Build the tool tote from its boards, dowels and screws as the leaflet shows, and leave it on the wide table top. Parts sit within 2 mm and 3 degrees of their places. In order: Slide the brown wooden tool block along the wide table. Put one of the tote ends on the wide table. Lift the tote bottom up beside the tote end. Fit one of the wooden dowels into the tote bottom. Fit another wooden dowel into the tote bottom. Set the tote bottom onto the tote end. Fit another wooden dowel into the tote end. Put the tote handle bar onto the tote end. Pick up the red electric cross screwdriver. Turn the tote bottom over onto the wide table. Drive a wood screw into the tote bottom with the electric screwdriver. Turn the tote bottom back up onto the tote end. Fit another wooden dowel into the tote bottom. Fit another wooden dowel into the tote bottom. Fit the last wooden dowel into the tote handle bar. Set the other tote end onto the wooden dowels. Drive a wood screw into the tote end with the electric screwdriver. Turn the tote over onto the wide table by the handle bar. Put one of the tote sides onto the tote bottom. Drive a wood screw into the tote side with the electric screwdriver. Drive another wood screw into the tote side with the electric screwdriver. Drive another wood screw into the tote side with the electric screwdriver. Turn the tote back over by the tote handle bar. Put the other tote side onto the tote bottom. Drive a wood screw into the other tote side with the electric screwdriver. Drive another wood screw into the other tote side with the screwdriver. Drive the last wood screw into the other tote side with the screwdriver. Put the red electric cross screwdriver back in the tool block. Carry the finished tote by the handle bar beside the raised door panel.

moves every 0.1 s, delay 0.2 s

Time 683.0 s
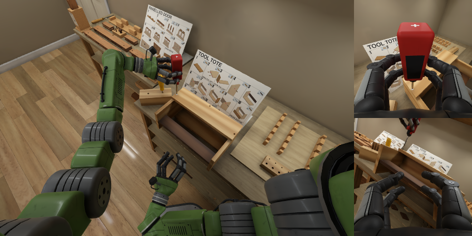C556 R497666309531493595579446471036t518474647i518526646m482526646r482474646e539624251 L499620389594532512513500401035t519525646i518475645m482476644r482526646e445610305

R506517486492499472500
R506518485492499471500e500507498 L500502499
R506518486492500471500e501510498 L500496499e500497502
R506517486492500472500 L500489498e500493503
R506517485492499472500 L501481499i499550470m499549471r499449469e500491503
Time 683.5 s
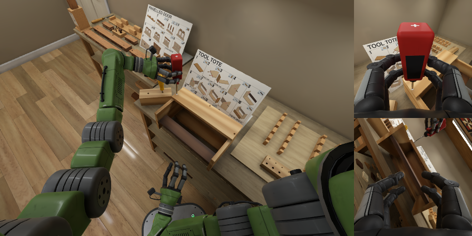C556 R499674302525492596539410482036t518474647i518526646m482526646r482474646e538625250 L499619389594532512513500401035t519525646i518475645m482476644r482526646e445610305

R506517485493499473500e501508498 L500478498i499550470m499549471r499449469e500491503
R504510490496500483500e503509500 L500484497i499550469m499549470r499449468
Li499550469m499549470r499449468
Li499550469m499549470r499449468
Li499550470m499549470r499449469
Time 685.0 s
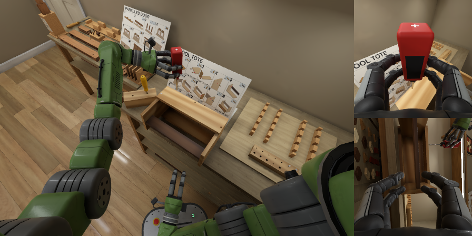C556 R502682296522493597499400493036t518474647i518526646m482526646r482474646e538629249 L499612388594533511512499401035t519525646i518475645m482475644r482526646e443607304

Li499550470m499549470r499449469 B492499426
Li499550470m499549470r498449469 B492499429
Li499550470m499549470r498449469 B493499435
Li499550470m499549470r498449469 B494499443
Li498550470m499549470r498449469 B495500455
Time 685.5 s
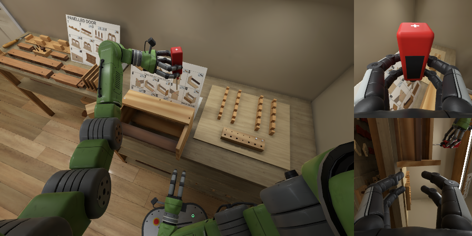C556 R502682296522493597499400493036t518474647i518526646m482526646r482474646e538629250 L499612389594533511512499401035t519525646i518475645m482475644r482526646e442607305

Li498550470m499549470r498449469 B497500469
Li498550470m499549470r498449469 B499500484
Li498550470m499549470r498449469
Li498550470m498549470r498449469
Li498550470m498549470r498449469
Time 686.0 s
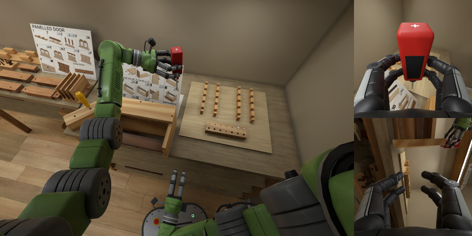C556 R502682296522493597499400493036t518474647i518526646m482526646r482474646e538629249 L499612389594533511512500401035t519525646i518475645m482475644r482526646e444607306

Li498550470m498549470r498449469
L501498498i498550470m498549470r498449469
Li498550470m498549470r498449469
Li498550470m498549470r498449469
Li498550470m498549470r498449469
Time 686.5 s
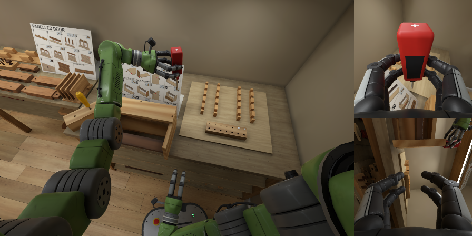C556 R502682296522493597499400493036t518474647i518526646m482526646r482474646e539629248 L499612389594533511512500401035t519525646i518475645m482475644r482526646e445607306

Li498550470m498549470r498449469
Li498550470m498549470r498449469
L505500496i498550470m498549470r498449469
L522506490500499500500i498550470m498549470r498449469
L539512483500497500500i498550470m498549470r498449469
L548515479500497500500i498550470m498549470r498449469
L548515479501497500500i498550470m498549470r498449469
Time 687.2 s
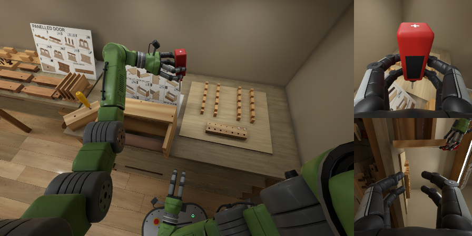C556 R502682296522493597499400493036t518474647i518526646m482526646r482474646e539629248 L506614386594533512513499401035t519525646i518475645m482475644r482526646e447609304

L548516479500497500500i498550470m498549470r498449469
L547516479500497500500i498550470m498549469r498449469
L546515480500497500500i498550470m498549469r498449469
L546515480500497499500i498550470m498549469r498449469
L547515479501497499500i498550470m498549469r498449469
